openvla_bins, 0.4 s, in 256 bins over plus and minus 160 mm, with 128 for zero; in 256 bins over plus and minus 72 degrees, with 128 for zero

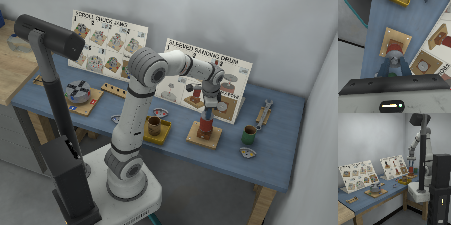R 165 0 1573, -1 66 75, -6 -75 66, 27. Base. Camera 2203, 1 -66 -75

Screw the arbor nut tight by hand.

128 128 128 128 125 125 1 128 128 128
